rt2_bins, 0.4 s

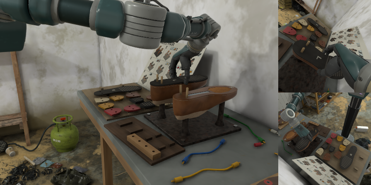R 621 -156 983, -1 1 -100, 5 100 1, 64, tips 16 7 124, 24 84 125, 6 88 125, -10 42 58, -22 41 53. Base. Camera 51 -860 1226, 46 83 -32, 87 -49 0

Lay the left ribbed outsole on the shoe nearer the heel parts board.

0 128 128 128 128 128 128 84 128 122 128 128 131 128 128 131 128 128 128 128 128 128 128 128 128 128
